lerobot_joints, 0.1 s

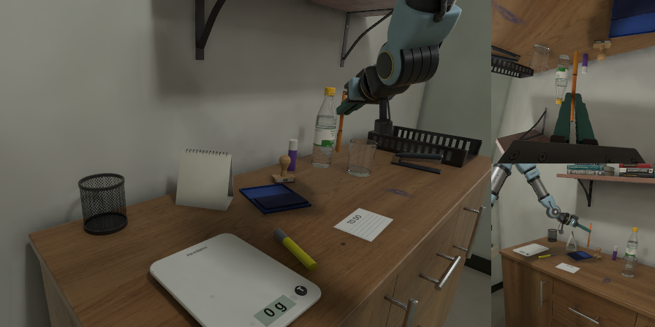R joints 22 26 -33 129 5 -34 12, 520 -623 229, 42 -79 -44, 88 47 0, 7. Torso joints 707. Camera 439 144 324, 37 -88 -30, -91 -40 5
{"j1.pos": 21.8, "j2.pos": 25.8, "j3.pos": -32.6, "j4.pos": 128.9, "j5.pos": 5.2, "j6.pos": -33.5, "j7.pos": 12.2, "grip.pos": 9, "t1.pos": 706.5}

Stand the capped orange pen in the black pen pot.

{"j1.pos": 19.3, "j2.pos": 23.4, "j3.pos": -30.1, "j4.pos": 131.0, "j5.pos": 2.6, "j6.pos": -33.5, "j7.pos": 11.2, "grip.pos": 0, "t1.pos": 706.6}
